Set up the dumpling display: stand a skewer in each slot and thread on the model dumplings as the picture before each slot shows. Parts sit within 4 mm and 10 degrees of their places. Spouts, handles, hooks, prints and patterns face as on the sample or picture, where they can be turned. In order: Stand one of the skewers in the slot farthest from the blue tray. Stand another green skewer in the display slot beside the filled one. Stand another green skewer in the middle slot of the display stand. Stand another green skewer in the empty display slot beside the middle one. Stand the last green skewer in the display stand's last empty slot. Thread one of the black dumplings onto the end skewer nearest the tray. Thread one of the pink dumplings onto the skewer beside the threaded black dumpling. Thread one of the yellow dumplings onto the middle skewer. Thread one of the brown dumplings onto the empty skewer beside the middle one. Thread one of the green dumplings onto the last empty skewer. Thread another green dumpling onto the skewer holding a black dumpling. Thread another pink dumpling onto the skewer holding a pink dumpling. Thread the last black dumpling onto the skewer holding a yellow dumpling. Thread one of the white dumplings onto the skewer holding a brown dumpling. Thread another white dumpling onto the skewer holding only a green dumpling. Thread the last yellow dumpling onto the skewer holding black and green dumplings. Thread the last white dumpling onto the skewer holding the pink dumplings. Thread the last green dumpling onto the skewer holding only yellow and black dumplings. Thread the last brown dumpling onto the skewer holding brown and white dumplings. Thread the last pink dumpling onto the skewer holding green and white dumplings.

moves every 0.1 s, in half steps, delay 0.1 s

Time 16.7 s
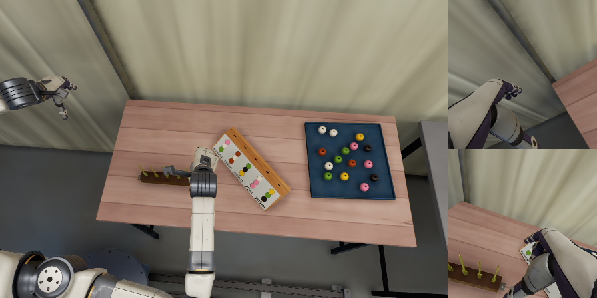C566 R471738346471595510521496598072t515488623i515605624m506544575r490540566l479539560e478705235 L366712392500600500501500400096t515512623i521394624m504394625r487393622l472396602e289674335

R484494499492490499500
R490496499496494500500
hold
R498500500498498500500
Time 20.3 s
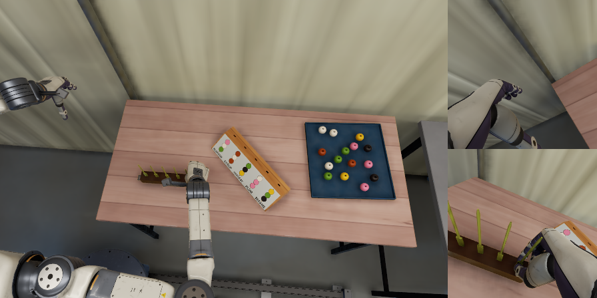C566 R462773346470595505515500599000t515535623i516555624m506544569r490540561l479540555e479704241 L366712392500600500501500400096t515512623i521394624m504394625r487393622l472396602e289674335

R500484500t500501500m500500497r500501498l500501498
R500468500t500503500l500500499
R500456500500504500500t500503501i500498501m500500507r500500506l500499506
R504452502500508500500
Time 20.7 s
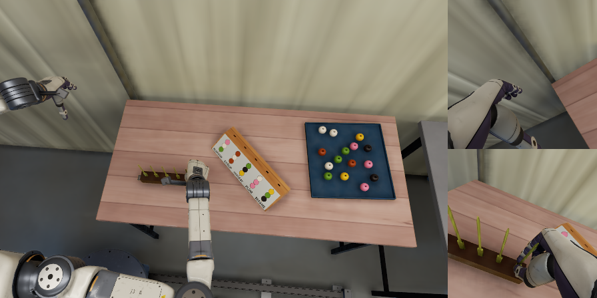C566 R462767346470595505516500599000t515536624i516554625m506544568r490541560l479540555e479704239 L366712392500600500501500400096t515512623i521394624m504394625r487393622l472396602e289674335

R515458513500518498500t500503501i500497501l500499505
R528466528500528498500i500498500
R545474545502534500500t500504498i501495498m500500499l500500499
R560480560502538500500m500500497r500500498l501500498
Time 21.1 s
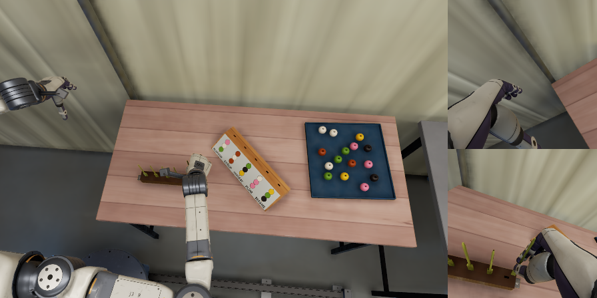C566 R468760351472596511533499594000t515537625i516553626m506544574r490540566l478539560e479704241 L366712392500600500501500400096t515512623i521394624m504394625r487393622l472396602e289674335

R572486569500538500500t500507498i501493498r500500497l501500497
R575490573500536500500t501507499m500500497
R579490575502536498500m500500497r500500497l500501498
R577490575502538498500m500500497r500501498
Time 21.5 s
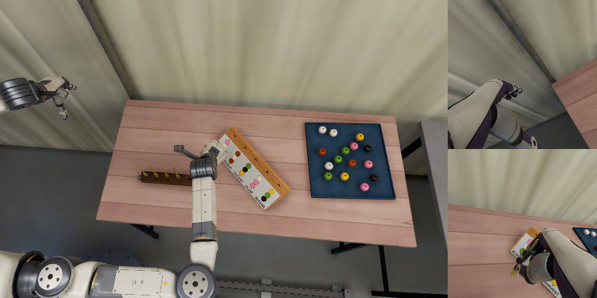C566 R484757366476595518557499582000t515538625i517552626m506544570r490540563l479539557e481703255 L366712392500600500501500400096t515512623i521394624m504394625r487393622l472396602e289674335

R577492575500538498500
R577494575500538498500
R573494573502536498500e488494583
R568494567502534498500m500500499r499500499l500500499e482490583 Le498496500
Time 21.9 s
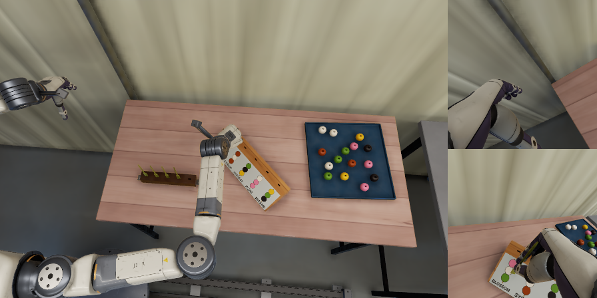C566 R500756382482595524577498564000t515537625i517552626m506544568r490541561l479540556e479703272 L366712392500600500501500400096t515512623i521394624m504394625r487393622l472396602e289674335

R551494550500526498500
R534496532500518496500
R517498515
R506500504
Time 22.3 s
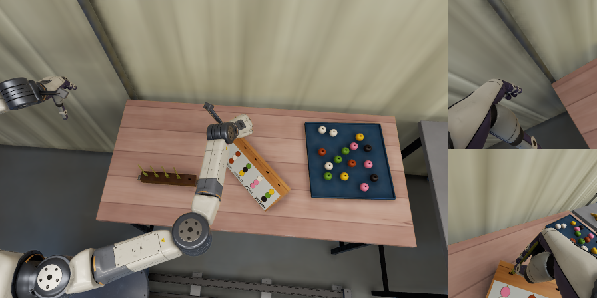C566 R508755390487595527585497553000t515537625i517552626m506544568r490541560l478540555e476702282 L366712392500600500501500400096t515512623i521394624m504394625r487393622l472396602e289674335

hold
R500500500
hold
R496504500500500502500
R494510500502500504500
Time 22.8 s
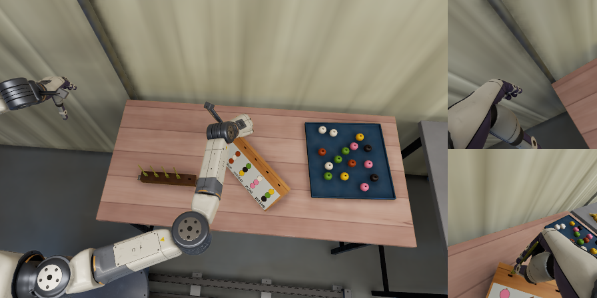C566 R508755390486595527585497553000t515537625i517552626m506544568r490541560l478540555e476702282 L366712392500600500501500400096t515512623i521394624m504394625r487393622l472396602e289674335

R496514502
R500514502500500502500
R502514502
R504518500
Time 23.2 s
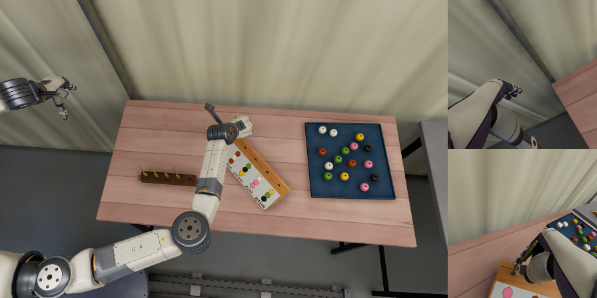C566 R507757390485595528585498553000t515538625i517551626m506544568r490541560l478540555e476703283 L366712392500600500501500400096t515512623i521394624m504394625r487393622l472396602e289673335

R506524500
R508530501
R506524502t502508498
R500516500
